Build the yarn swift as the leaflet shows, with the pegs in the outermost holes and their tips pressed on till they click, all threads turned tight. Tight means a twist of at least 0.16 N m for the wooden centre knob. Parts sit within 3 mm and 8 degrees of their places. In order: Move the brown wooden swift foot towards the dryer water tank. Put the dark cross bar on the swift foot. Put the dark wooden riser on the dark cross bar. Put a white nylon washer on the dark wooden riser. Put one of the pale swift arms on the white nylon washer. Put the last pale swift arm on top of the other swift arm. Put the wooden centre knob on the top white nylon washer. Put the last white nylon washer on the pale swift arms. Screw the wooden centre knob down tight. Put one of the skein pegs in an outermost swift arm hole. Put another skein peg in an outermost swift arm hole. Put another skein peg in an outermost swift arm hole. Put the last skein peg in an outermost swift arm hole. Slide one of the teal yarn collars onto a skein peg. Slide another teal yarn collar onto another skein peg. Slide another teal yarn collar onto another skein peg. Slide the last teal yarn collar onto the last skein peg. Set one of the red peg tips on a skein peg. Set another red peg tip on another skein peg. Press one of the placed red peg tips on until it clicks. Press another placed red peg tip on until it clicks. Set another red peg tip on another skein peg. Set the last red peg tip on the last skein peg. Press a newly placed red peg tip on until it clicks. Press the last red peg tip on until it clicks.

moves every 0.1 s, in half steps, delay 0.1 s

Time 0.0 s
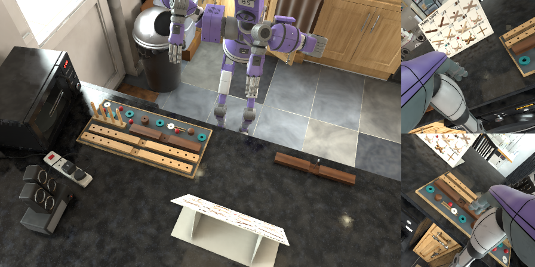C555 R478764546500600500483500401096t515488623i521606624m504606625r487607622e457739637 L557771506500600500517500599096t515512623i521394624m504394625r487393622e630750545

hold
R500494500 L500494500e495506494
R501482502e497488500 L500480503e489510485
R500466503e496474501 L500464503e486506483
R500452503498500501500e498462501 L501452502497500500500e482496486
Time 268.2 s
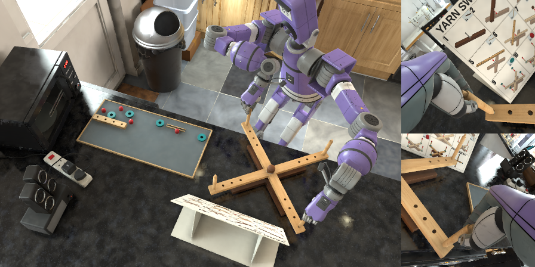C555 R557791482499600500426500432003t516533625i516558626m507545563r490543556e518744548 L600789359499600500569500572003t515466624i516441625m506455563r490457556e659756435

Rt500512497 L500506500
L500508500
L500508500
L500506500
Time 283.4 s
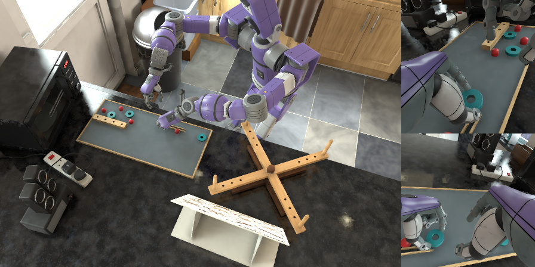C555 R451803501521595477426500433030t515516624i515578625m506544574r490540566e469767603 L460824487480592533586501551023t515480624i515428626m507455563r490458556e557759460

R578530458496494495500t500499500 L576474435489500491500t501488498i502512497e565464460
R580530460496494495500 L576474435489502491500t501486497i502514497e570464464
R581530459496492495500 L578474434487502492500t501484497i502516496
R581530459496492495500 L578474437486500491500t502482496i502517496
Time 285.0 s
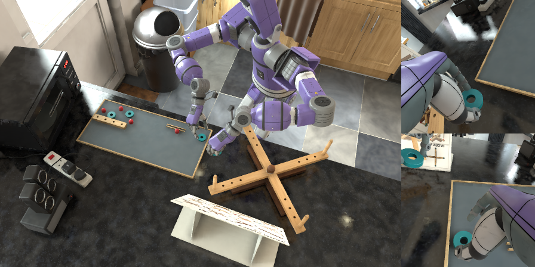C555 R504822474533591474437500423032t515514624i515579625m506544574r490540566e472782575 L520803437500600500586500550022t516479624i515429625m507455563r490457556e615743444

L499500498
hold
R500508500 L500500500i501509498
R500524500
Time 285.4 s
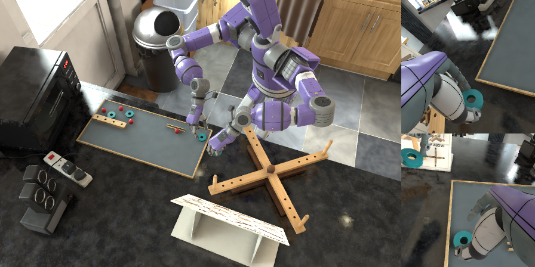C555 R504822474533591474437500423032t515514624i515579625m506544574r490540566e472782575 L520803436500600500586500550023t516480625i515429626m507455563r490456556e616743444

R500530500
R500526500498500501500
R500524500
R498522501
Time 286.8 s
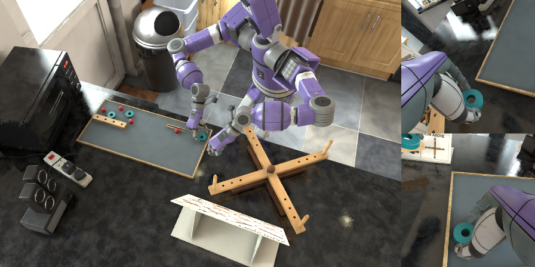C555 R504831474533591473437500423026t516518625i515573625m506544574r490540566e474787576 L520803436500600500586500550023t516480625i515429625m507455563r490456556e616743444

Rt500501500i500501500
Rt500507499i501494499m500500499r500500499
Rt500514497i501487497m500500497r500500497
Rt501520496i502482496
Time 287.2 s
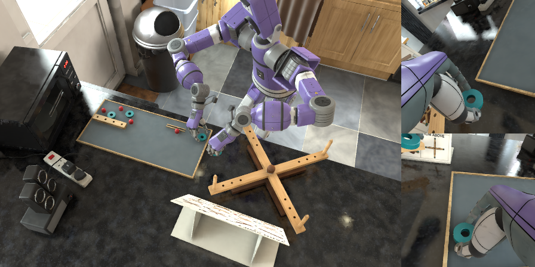C555 R504831474533591473437500423024t516519625i516572625m506544574r490540566e474787576 L520803436500600500586500550023t516480625i515429625m507455563r490456556e616743444

Rm500500497r500500497
Rt500519496i502482496m500500497r500500497
Rm500500497
Rm500500497r500500497
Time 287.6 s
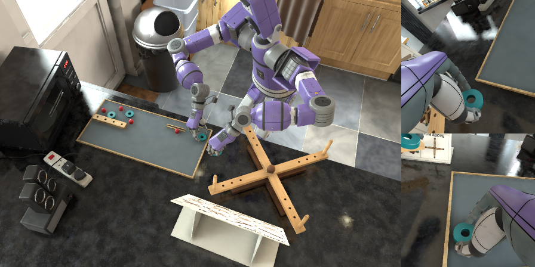C555 R504831474533591473437500423022t516520624i515571625m506544570r490540562e474787576 L520803436500600500586500550023t516480625i515429625m507455563r490456556e616743444

Rm500500497r500500497
R500496500 L505498494500498500500
R500488500m500500497r500501497 L517494483501494502500
R502468499500498500500t500517496i502485496m500500497 L535488467504488505500
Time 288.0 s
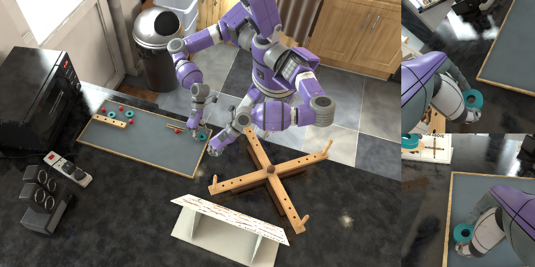C555 R504830474533591473437500423022t515520624i515571625m507544567r490540558e474787576 L521803435500600500586500552023t516480625i515429625m507455563r490456556e616743444

R507444500500496500500t500511498i501491498e492464496 L554482449506480508500
R518426502500492500500t500509499i501492499m500501498r500501499e490454493 L569478435504476509500
R535418504500484500500t501508499e493452490 L575478429504474509500
R552416507500476500500r500502499e495454486 L575478429507472510500t499489498i501510498
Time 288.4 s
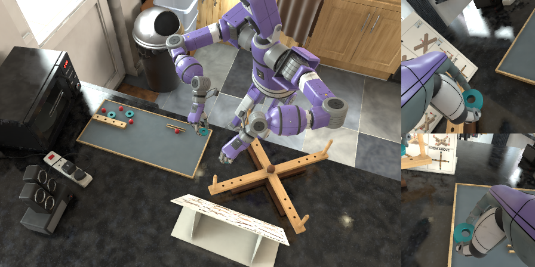C555 R507817474534591475441500420023t515520624i515572625m507545563r490542556e472780575 L533799424493600503577503564023t516480625i515429625m507455563r490456556e628747445

R564414506500472500500t501509498i501490498e498452480 L576476428507472510500t499490498i501509498
R569420507502468499500t501512498i502488497e500454476 L578478427505472511500
R570416508502466499500t501514497i502487496 L577474425505472511500
R570424508500468500500t501516497i502485496 L575476429506472508500t501490498i502510498
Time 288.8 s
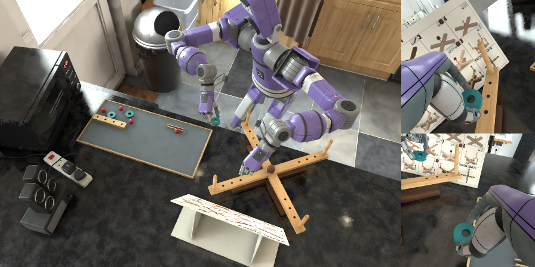C555 R519801476538591481457500410023t515520624i515571625m507545563r490543555e472770571 L548794409485599505563506578023t515480624i515429625m507455563r490456556e642754449

R572432507500466500500t501518496i502484496 L576476428506472508500t501491498i501509498
R577446508502464499500t501520496i502482496 L576476428505472511500
R579456507500464497500 L576476428505472511500t501490498i501510498
R580464509499462498500t501513497i501487497 L578476427504472509500t501491499i501509499
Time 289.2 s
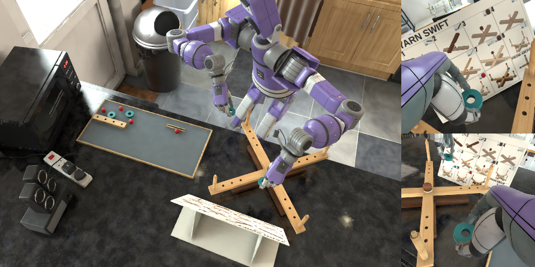C555 R538785479541591494485500401022t515521624i516571625m507545563r490543555e474762564 L566788392475597506542505591023t515480624i515429625m507455563r490456556e649759453

R579468510500462500500t501508498i501492498m500500499 L576476428504472509500t501489498i502511498
R567482508500468500500i501490498e520488463 L575478429504472509500i501510498
R552500504499476498500i501492499e516496474 L575476429507472510500t501491499i501509498
R534514503500486497500e510508483 L573478430507472510500t501489498i501511498
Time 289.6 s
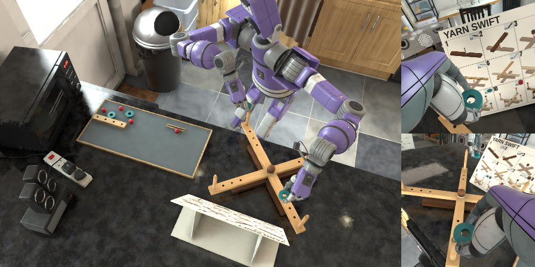C555 R554779481541591504511500401023t515520624i515571625m507545562r490543555e478759555 L583783376466594504521504598023t515480624i515429625m507455563r490456556e651760454

R514520502502494499500t500509499m500500501e504514492 L573480430504472509500t501487498i502513497
R504516502 L564490439503476508500t501484497i502515497
L547506456502482506500t501483496i502516496
L529516472500488503500t501481496i502518496
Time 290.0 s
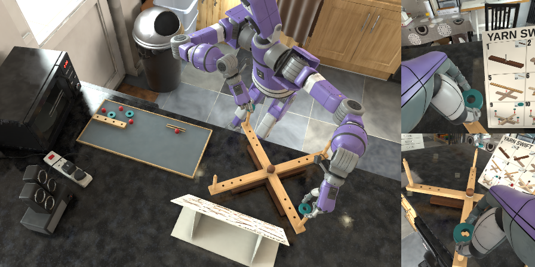C555 R557783482542591507516500401023t515520624i515572626m507545563r490543555e480761552 L598780362459591501503500600022t515479624i515429625m507455563r490456556e648757452

R499500498 L512520486500494500500t501483496i502516496
L504516495t501489498i502511498
Lt500491499i501509498
hold
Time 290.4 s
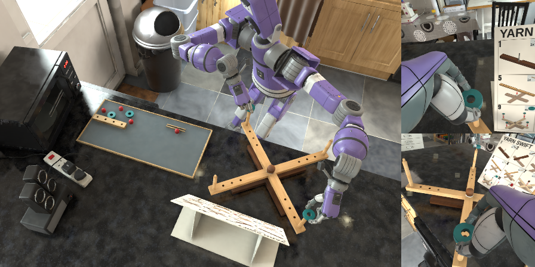C555 R557783482542591507516500401023t515520624i515572626m507545563r490543555e480761552 L601783359458591500499500600022t515479624i515429626m507455563r490456556e647757452

hold
R500502500 L500502500t501490498
R500506500 L500506500
R500510500 L498510501
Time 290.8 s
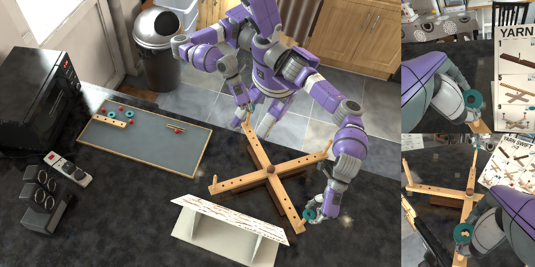C555 R557783482542591507516500401023t515520624i515572626m507545563r490543555e480761552 L601783359458591500499500600023t515480625i515429625m507455563r490456556e647757452

R500510500 L498510501
R498508501 L501508502
R498510501 L501508502
R500510500 L500510500
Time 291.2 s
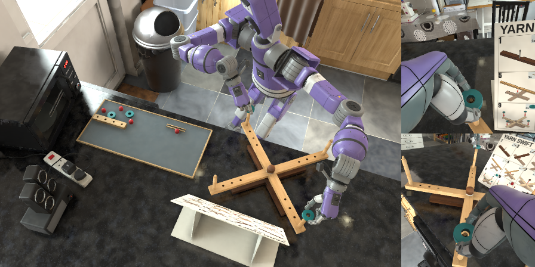C555 R557785482542591507515500401023t515520624i515572626m507545563r490543555e479762553 L601785359458591500499500600023t516480624i515429625m507455563r490456556e648758452

R500508497 L499510498
R500508497 L499508498
R500508500 L500506500
R500506500 L500506500
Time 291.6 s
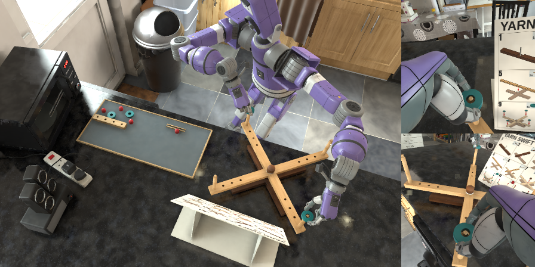C555 R557787481542591507516500401023t515520624i515572626m507545563r490543555e479763553 L601787359458591500499500600023t516480624i515429625m507455563r490456556e648758452

R500506500 L500506500
R500506500 L500506500
hold
hold
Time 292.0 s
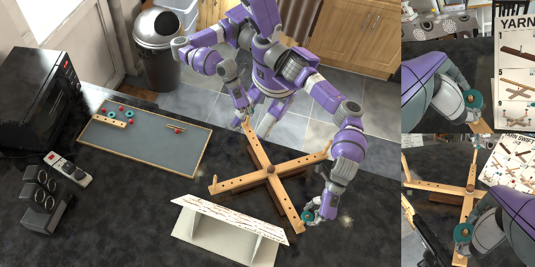C555 R557788481542591507515500401023t515520624i515572626m507545563r490543555e479764553 L601788359458591500499500600023t516480624i515429625m507455563r490456556e648758452

hold
R500508500t501508499 L500508500
R500520500 L500520500
R500534500 L500534500
R500544500 L502546499
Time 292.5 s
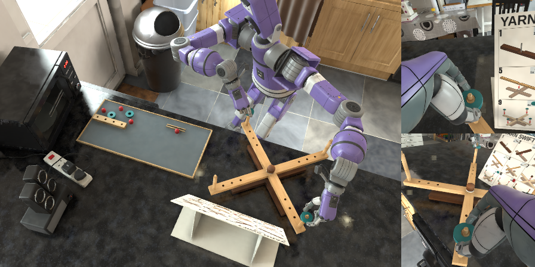C555 R557791481542591507516500401023t516520624i515572626m507545563r490543555e479766553 L601791359458591500499500600023t516480624i515429625m507455563r490456556e649759452

R501552502 L500552500
R500556500 L500556500
R500558500 L500558500
R498556501e500526507 L500554500
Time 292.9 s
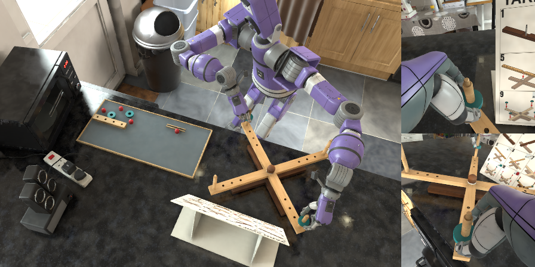C555 R557802481542591507516500401023t516520624i515571626m507545563r490543555e479773554 L601802359458591500499500600023t516480624i515429625m507455563r490456556e650761453

R498548501 L500546500498500501500
R500536500 L500536500
R500524500 L501524502
R500512500 L500512500
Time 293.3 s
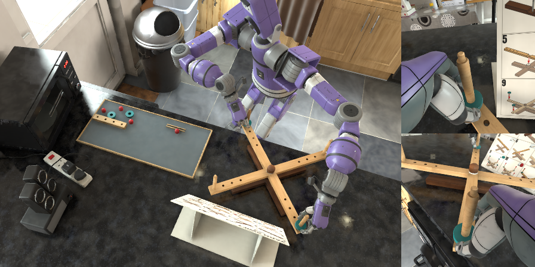C555 R557812482542591507516500401023t516520624i515571626m507545563r490543555e479778556 L601812359458591499499500600023t516480624i515429625m507455563r490456556e650763453

R500504500 L500506500
hold
hold
R500500500
Rt501506499i501493498 Lt500493499i501507499
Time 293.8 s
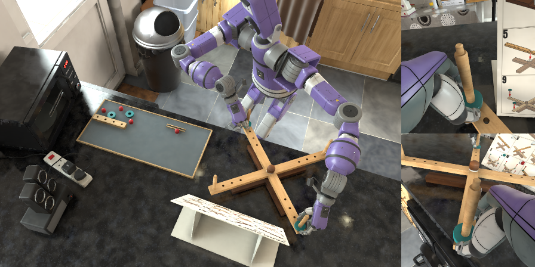C555 R557814482542591507516500401023t516520624i515571626m507545563r490543555e479779556 L601814359458591499499500600023t516480624i515429625m507455563r490456556e650763453

Rt500502500i500498500 Lt500498500i500502500
Rt500499500i500501500 Lt500501500i500499500
Rt500499500i500502500 Lt500501500i500499500
Rt500498500i500502500 Lt500502500i500498500
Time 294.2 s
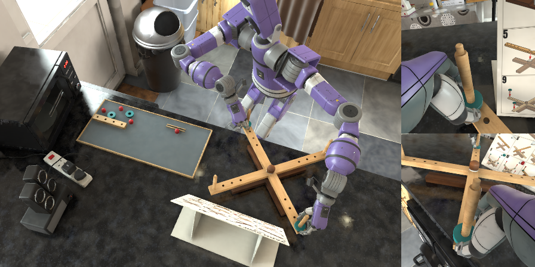C555 R557814482542591507516500401025t516519625i515573626m507545563r490543555e479779556 L601814359458591499499500600025t515481624i514427626m507455563r490456556e650763453

Rt500498500i500502500 Lt500502500i500498500
Rt500495500i500506500m500500502r500499502 Lt500505500i500494500m500500502r500501502
Ri500506500m500499505r500499505 Lt500505500i500494500m500501506r500502505
Rm500498507r500499505 Lm500502507r500501505
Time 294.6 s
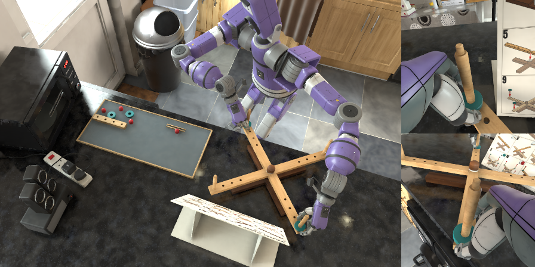C555 R557814482542591507516500401030t516515625i515577626m507545564r490543556e479779556 L601814359458591499499500600030t515484624i514423626m507455564r490457557e650763453

Rm500499507r500499505 Lm500501507r500501505
Rt500499500m500500506r500499505 Lm500500506r500501505
Rr500499504
Rr500499503 Lr500501503
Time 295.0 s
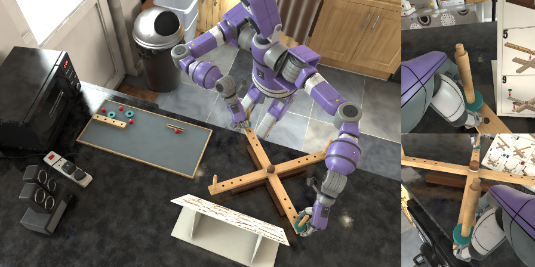C555 R557814482542591507515500401033t516513625i515580626m507544573r490541563e479779556 L601814359458591499499500600033t515487624i514420626m507457573r490459564e650763453

Rr500499502
Rm500500501
Lr500500501
R500498500 L500498500
R497492500 L500490500
R489484498t500501500i500499500 L500478500
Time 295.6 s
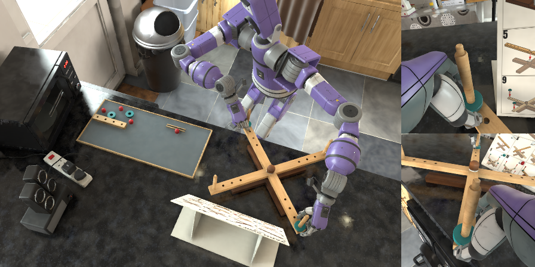C555 R557813482542591507516500401034t516513625i515580626m506544574r490540566e479779556 L601813359458591499499500600034t515487624i514420626m507456574r490460566e650763453

R468478496500506500500 L500456500
R448478496500514500500 L500434500
R425488495500524500500t499501500 L498414501
R404498493500532500500 L497402502
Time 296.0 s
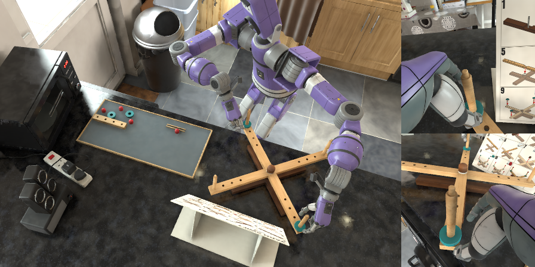C555 R548809480542591503508500400033t516514625i515579626m506544574r490540566e477777559 L601802359458591499499500600034t515487624i514420626m507456574r490460566e650762453

R397506493500536500500 L486412515500504497500
R393508491500538500500e482496550 L471426528499510496500
R393508491500538500500e486494545 L451446545496516495500
R394508493501538502500e489498540 L436464561495520494500
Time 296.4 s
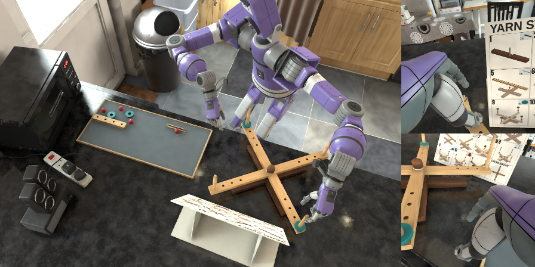C555 R525810478542590492480500402032t515514625i515579626m506544574r490540566e473776570 L596784363459591500504501600034t515487624i514420626m507456574r490460566e649759453

R395508492500538503500e492500533 L427474570496524491500
R394508490498538501500e494500529 L424478572496526491500
R395508492500536500500 L424480572496524491500
R393508491500538500500 L423478575496524491500
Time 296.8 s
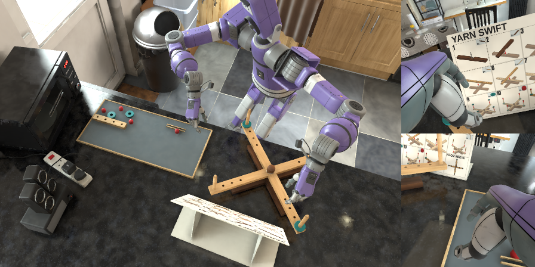C555 R501812476538591480453500412032t515514625i515579626m506544574r490540566e471776578 L580778379466594503521505598034t515487624i514420626m507456574r490460566e651759453

R393510491500538500500 L423480575496526491500
R393508491500538503500 L422480576496526491500
R395508492500538503500e499496498 L425484574496526491500
R397508491500538500500 L424490572497524492500e471474491
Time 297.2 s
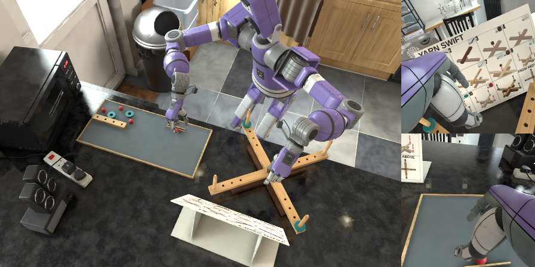C555 R477813473530591470430500428032t515514625i515579626m506544574r490540566e470777581 L564774395474597504539506592034t515487624i514420626m507456574r490460566e648757452

R395508492500538500500 L425504571497524492500
R394508490500538503500 L427518570496524491500
R396508489500538503500 L430538568496522491500
R399506489500538500500 L432544566497522492500
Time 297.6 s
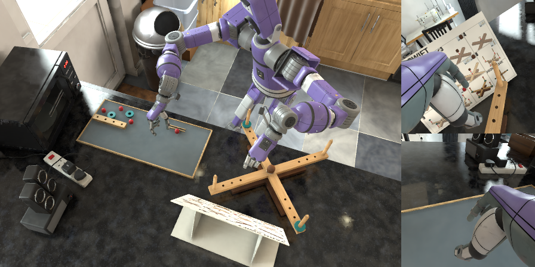C555 R453815471521591463413500451032t515514625i515579626m506544574r490540566e471777577 L548776411482598505556506583034t515487624i514420626m507456574r490460566e641752449

R401506490500536500500 L433546568497524492500
R411506490500532503500e512490455 L432546566495522494500e453484487
R430504492500526503500 L429548569495522494500e446480487
R456502494500518503500 L432548566496522491500
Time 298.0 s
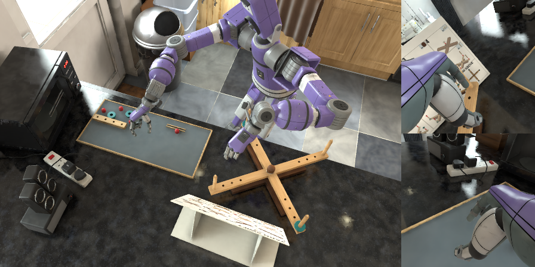C555 R432817469511591459403501475032t515514625i515579626m506544574r490540566e473776569 L532786426489599504569505572034t515487624i514420626m507456574r490460566e632749446

R480502497 L432550569496522491500
L433546568495522494500
L435544567495522494500e425492495
L439540559497520492500e427490498
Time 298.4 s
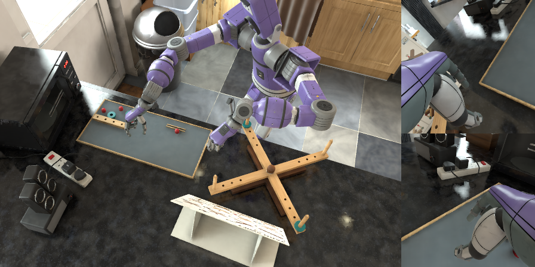C555 R428817469508591458402500481032t515514625i515579626m506544574r490540566e474775565 L518797441496600502581502559034t515487624i514420626m507456574r490460566e617747443

L454532543498514494500
R499500498 L471520528499510498500
L486510515
hold
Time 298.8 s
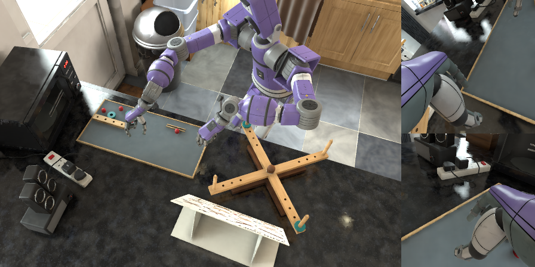C555 R428817468508591458402500481032t515514625i515579626m506544574r490540566e474775565 L509803449500600500586500551034t515487624i514420626m507456574r490460566e604746443

hold
hold
hold
B503496494
B508488485
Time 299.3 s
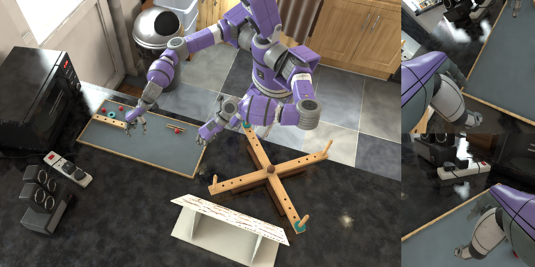C555 R428817468508591458402499481032t515514625i515579626m506544574r490540566e475775565 L509803450500600500586500550034t515487624i514420626m507456574r490460566e603746443

B513479476
L492502503499500498500 B517473469
B519471465
L501500502 B519470464
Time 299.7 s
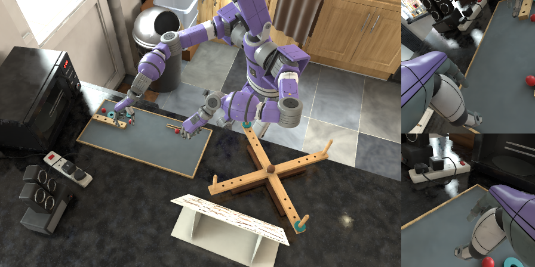C555 R410817485504591458401499489032t515514625i515579626m506544574r490540566e466775575 L489803460500600500590500543034t515487624i514420626m507456574r490460566e586746445

B517473468
B513479475
B509486483
B504495493
